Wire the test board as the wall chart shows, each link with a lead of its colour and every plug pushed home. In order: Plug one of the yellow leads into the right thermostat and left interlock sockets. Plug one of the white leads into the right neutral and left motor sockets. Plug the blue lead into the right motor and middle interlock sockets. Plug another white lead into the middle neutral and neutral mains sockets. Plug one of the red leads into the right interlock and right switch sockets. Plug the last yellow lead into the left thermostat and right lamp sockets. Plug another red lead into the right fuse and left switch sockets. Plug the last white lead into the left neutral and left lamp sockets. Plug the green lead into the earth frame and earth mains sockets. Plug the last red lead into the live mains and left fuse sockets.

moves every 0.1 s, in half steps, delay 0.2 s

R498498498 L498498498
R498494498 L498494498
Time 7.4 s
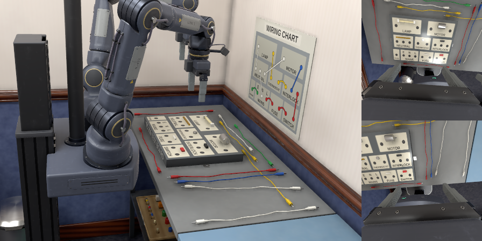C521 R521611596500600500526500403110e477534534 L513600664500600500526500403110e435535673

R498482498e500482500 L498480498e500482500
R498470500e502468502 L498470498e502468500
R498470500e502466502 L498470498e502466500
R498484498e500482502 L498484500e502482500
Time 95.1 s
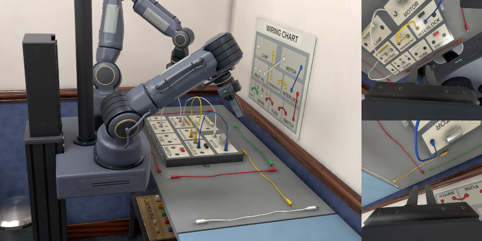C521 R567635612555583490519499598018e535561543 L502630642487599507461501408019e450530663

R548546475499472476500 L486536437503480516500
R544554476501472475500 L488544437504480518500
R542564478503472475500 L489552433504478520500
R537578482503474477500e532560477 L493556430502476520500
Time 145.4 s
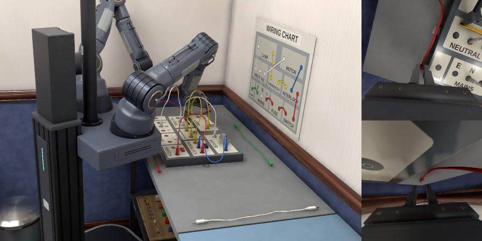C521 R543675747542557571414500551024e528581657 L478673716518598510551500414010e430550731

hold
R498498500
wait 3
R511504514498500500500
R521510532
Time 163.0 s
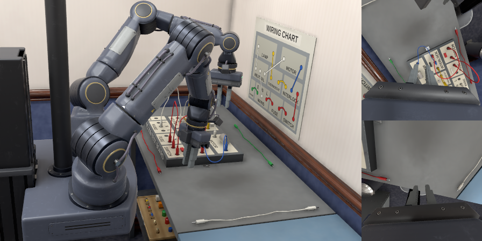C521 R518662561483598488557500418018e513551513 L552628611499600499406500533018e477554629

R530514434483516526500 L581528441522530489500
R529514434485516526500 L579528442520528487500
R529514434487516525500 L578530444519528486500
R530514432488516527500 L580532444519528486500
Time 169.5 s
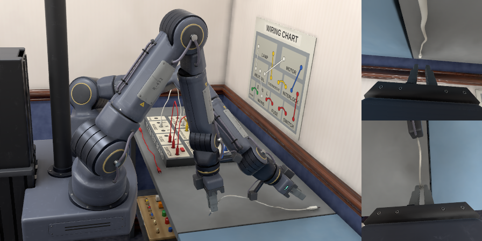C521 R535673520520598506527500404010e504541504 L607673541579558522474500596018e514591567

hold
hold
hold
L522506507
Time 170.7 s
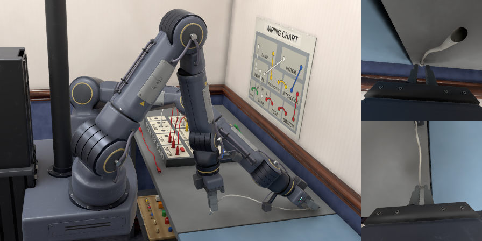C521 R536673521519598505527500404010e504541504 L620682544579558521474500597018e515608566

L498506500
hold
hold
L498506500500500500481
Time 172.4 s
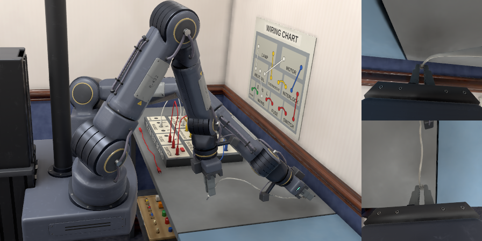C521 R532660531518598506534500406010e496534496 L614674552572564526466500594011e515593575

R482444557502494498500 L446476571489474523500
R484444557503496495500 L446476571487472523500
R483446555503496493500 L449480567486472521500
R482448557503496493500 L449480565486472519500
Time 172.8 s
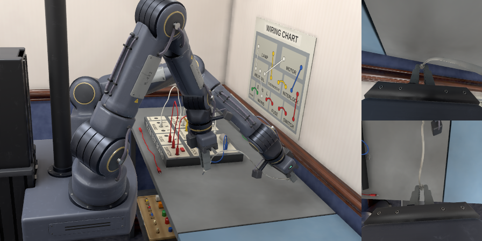C521 R529647544520598508539500408010e489531494 L603668568554578533448501585011e513583588

R482452557505498493500 L450480560486472519500e485484554
R484454557504498491500 L453480557483472518500
R484456559504498491500e488498513 L455482557483474516500
R482458559504498491500 L454482553483474516500
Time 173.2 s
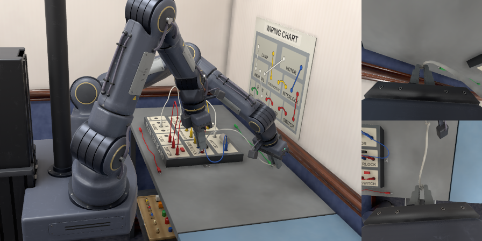C521 R525636556525596511541500409010e484529495 L592664582535588533431501572011e509578600

R484460559504498491500 L454482553483472516500
R483462561506498489500 L456482553481472514500
R486468556506498490500 L461486545482476512500
R489476543503498493500 L468490534487482507500
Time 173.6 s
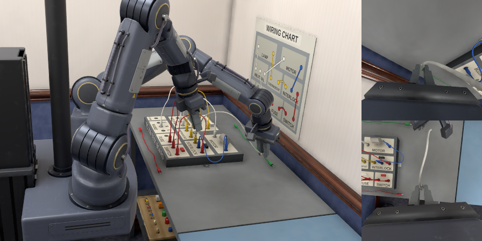C521 R522627569531594514542500409010e481529500 L583660594518595526418500557011e505575610

R493486526503500495500 L482494520493488504500
L492496508497494503500
hold
hold
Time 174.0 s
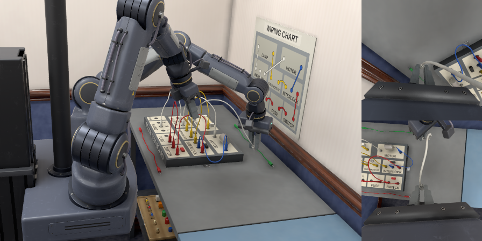C521 R520623578536592517543500410010e479529503 L577659601510598519411501546011e502574615

hold
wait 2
L500500498
R497500497 L499500496
hold
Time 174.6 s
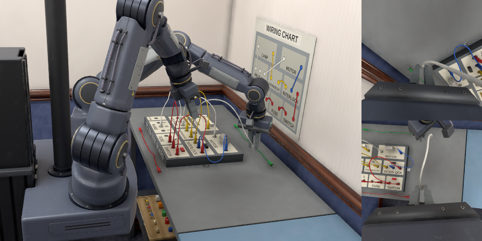C521 R520623578536592517543500410010e479529503 L577659601510598519411500546011e502574615

hold
hold
B501503500
R500498498 B503510500
B506521500
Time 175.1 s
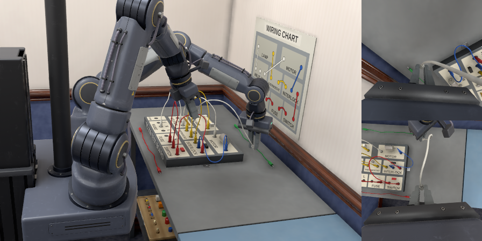C521 R520623577536592517543500410010e479529503 L577659600510598519411500546011e502574616

B509532500
B511543501
B513551501
B515556501
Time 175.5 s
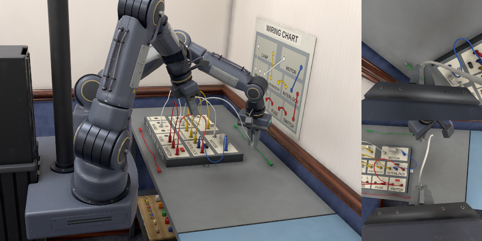C521 R521623588536592517543501410010e479529517 L578659611510598519411500546011e502575629

B516559501
B517561500
B517562500
B516560501
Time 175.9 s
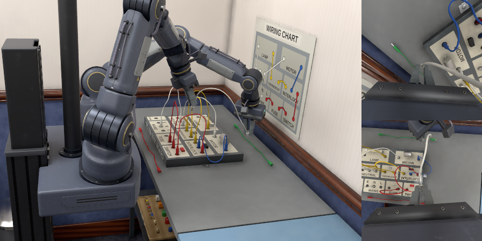C521 R520623615536592517543500410010e479529544 L577659638510598519411500546011e502575656

B515555501
B513549501
B511541501
B509531500
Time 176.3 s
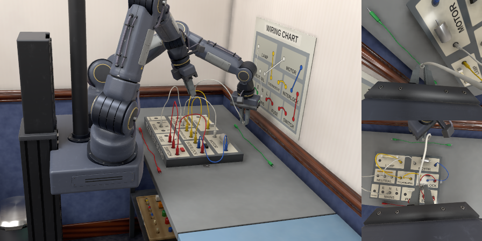C521 R520623642536592517543500410010e480529569 L577659665510598518411500545011e502574682

B506521500
B502510500
hold
hold
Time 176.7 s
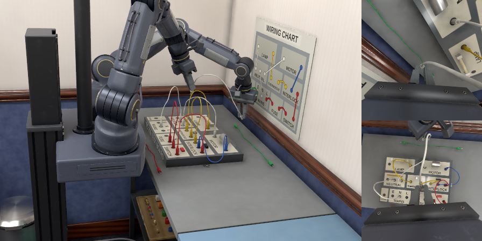C521 R520623655536592517543500410010e479529579 L577659678510598518411500545011e502574692

L500498500
hold
hold
hold
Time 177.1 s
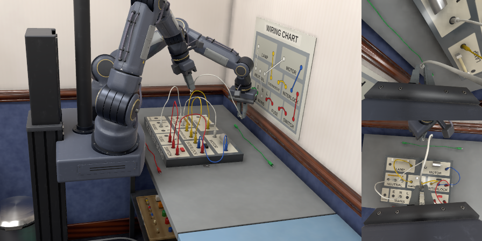C521 R520623654536592517543500410010e479529579 L577659678510598519411500545011e502575692

R498498498
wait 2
R493494508502500498500 L488496511496494501500
R490488519503500495500 L477492524491488504500
R485482532504500491500 L465488538487484505500
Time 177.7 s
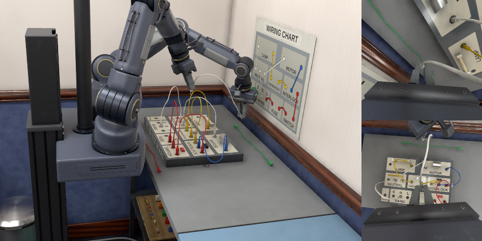C521 R520623655536592517543500410010e479529580 L577659678510598518411500545011e501574693

R483480543504500489500 L459486546483480508500
R480478549506498489500 L454486553479476509500
R481478553508498488500 L451486556477472507500
R483482553506498489500 L452486552477472505500
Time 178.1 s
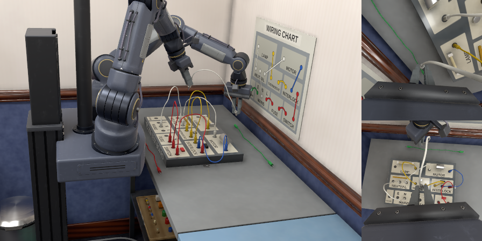C521 R517619663542589520543500410010e475530585 L569656687503600508405500532011e495572702

R483484553506498489500 L452486550479472505500
R485486552506498489500 L455488545479474505500
R485488552506498490500 L454490543476474503500
R487492554504498491500 L454492543476474501500
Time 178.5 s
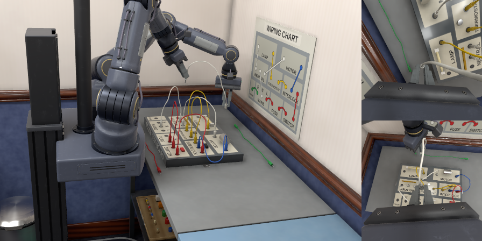C521 R513615675549584524545500410010e471531593 L559654699499600491401500511011e484570713

R488494556504498491500 L456494542477474499500
R489496560505498493500 L457496544477472499500
R489500560505496493500 L460498540477472497500e444514543
R492506555505496493500 L461500535476474495500e443514539
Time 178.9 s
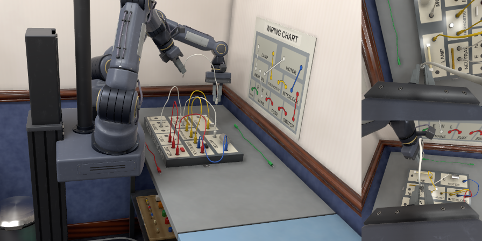C521 R511614688554580527546500411010e468536602 L549653709503596473400500491011e472570722

R493514551505498495500 L459504527476474495500
R492526547503498497500 L461506517478472495500
R493540543502496498500 L463510508480472494500
R495566534502496498500 L466514501484474493500
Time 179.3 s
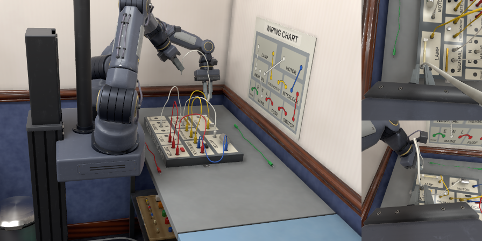C521 R509616700557577531547500412010e466542612 L541653717513590458405500470011e459572729

R497588525502496498500 L471520496486480493500
R497600515 L480522492490486494500
R497604507 L486522493495490497500
R498602502 L491522496498494498500
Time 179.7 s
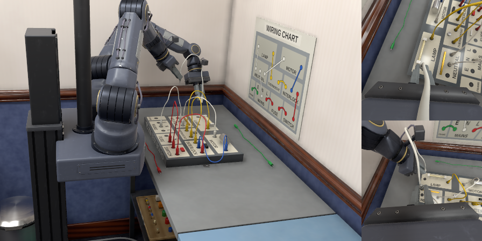C521 R509633708557576532550500413010e464551623 L534657717526583451411500454011e450573733

R498600500 L495522497
R498594500 L497520497498498500500
R498578498 L497518497
R498558498 L497522497
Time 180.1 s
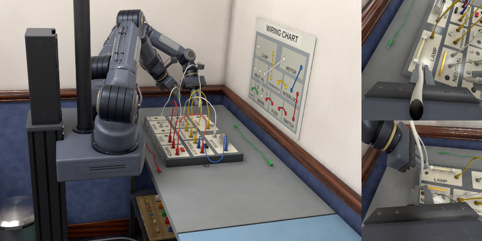C521 R509656709557576532550500413010e460563632 L533663717528582450413500450011e449576734

R500538498 L497526497
R497518497500498500500 L500516498
R497504497e507504503
hold
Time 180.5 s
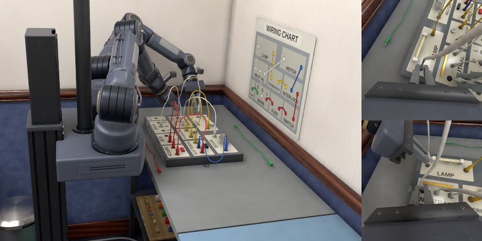C521 R509668709557576533550500413010e458569636 L532668716528582450414499450011e450579735

hold
hold
hold
hold
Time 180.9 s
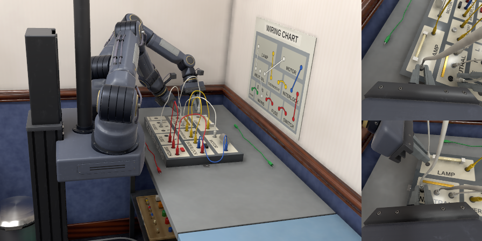C521 R508668709557576533550500414010e459569636 L533668716528582450414499450011e450579735

R499496496
hold
R500498498
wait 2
R499506496 L500506498502500498500
R499512496 L500514498
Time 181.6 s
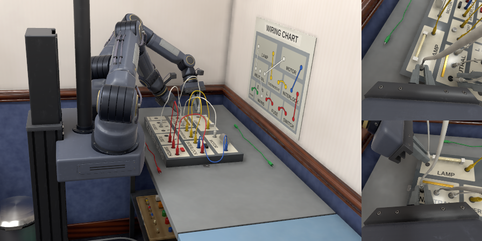C521 R508668709557576533550500414010e459569636 L533668716528582450414499450011e450579735

R499512496502500500500 L498514498
R498510498 L498510498
R498508498 L500508498
R500506498 L500508498
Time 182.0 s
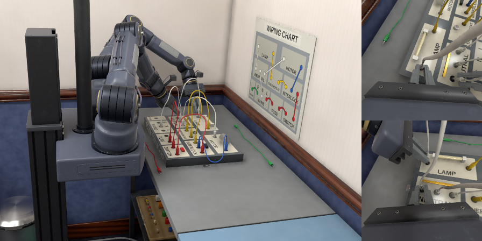C521 R508671709557575533550500414010e458571636 L533671716529582450414500450011e450580736

R500506498
hold
hold
R499510496 L498508498
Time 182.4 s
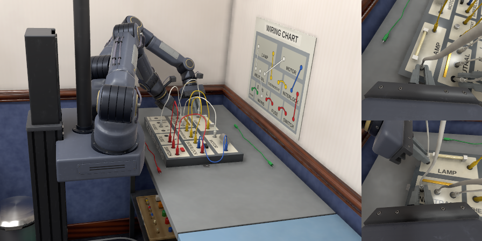C521 R508671709557575534550500414010e458571637 L533672716529582450414500450011e450581736

R499518496 L498516498
R500524498 L498522498
R500528498 L498526498
R500530498 L500526498
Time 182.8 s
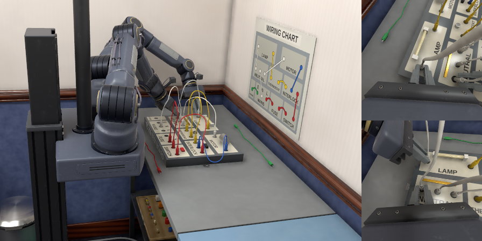C521 R508672709558574534550500414010e457573638 L533674716530581450414501450011e451583737

R500528498 L498526498
hold
hold
hold
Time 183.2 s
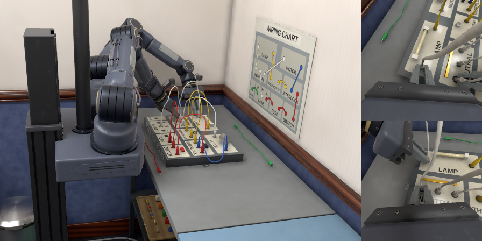C521 R508674709559573534550500413011e456574638 L533674716530581450414501450011e451584737

R499512496498500502500 L500512498502500502500
R500502498500500502510 L500502498502500500510
R500500498500500502508 L500498498502500500508
hold
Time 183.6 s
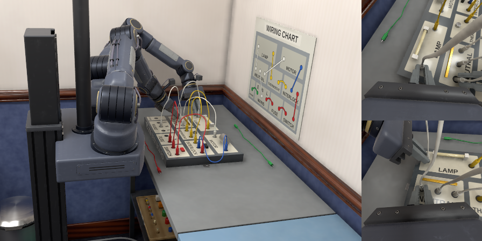C521 R508674709559573534550500413010e455574638 L533674716531581449413501450011e450584737

R500498498500500500500
hold
hold
R497496497500500500509 L496496501500500500509
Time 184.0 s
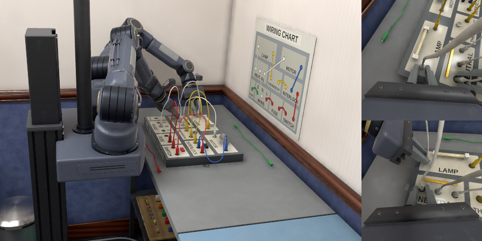C521 R509674709559573534550500413018e455574638 L533674716531581450413502450019e450583737

R490486492 L492482508
R483472487 L488464519
R474456483 L478444531
R467444479 L474432539
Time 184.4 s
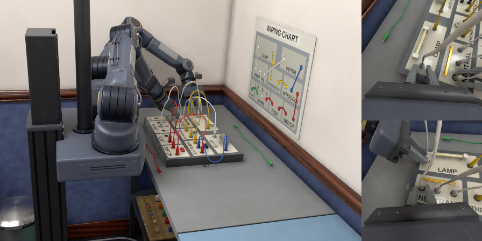C521 R507671708559573534550500413027e453571637 L531671719531581450414501450028e448581737

R459430474 L476428540502500500500
R459418470498498502500 L480428541
R467410470497496505500 L490432537502502502500
R479406472495494507500 L501438533507502505500
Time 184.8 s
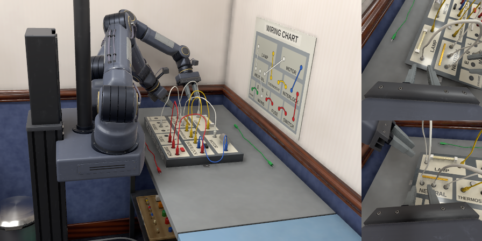C521 R499656703558574535551501414027e450558628 L526655728531581451414502450028e442572734

R492400471494492511500e561430433 L515442530510504506500
R502402471491490514500 L524448523511504506500
R515400474489488515500 L535450519514504507500
R525406474487484517500 L540458514516506509500
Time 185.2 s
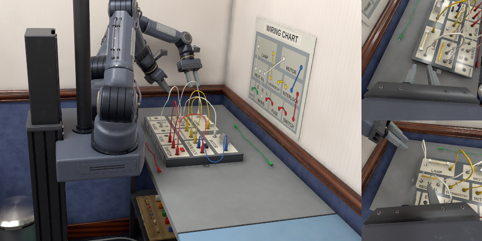C521 R496634697549580534556501417027e461542613 L529643735526585455412502452028e446568731

R535408474484482520500 L549464510521508510500
R545414472482480520500 L556470502523508511500
R553426470482478520500 L556476496525508513500
R558436467482478518500 L556484492527510512500
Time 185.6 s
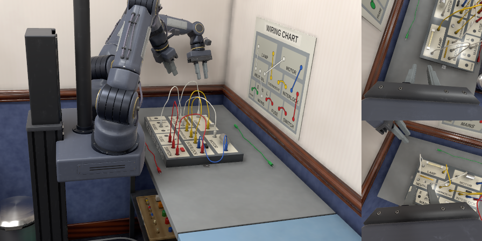C521 R504615692533589530566500425027e478537600 L540635738518593467410502457028e458567727

R559452462481476516500 L552492486527510510500
R562466456479474517500 L549498479529512510500
R566490447481474514500 L539506471531512512500
R567508440482474512500 L532514466531512512500e544500468
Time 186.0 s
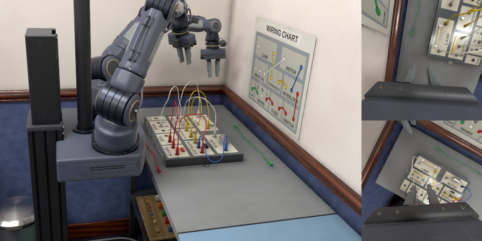C521 R517604684515597521579501438027e491539595 L552633735507599486406502465028e473567720

R565522434482474510500 L524518462531514510500
R565534432483474508500 L520524461530516508500
R565540430483474508500 L518526461530516508500
R566542428483474506500 L519526463530514506500
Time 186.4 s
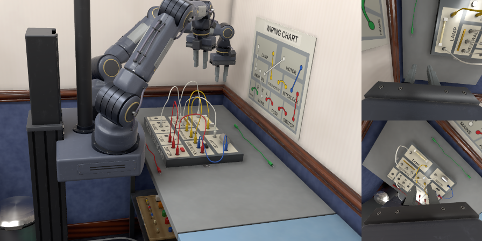C521 R532608670504599510590501455027e502543591 L558637728499600509403501475028e482566712

R568540428483474506500 L521526467528514504500
R570536427482474504500 L524524470528514504500
R570532429482474504500 L529522475528514504500
R573530424480474502500 L531522475529514504500
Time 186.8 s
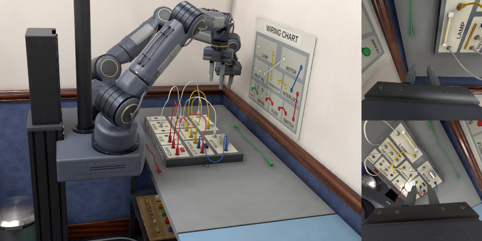C521 R547617655499600497597501474027e510548588 L563643721497595531401501486028e489566704

R574530428480474502500 L529520475529514502500
R574530428480472500500 L529518473529514500500
R572532429479472498500 L527518474529514500500
R572536429477470499500 L524518468531516499500
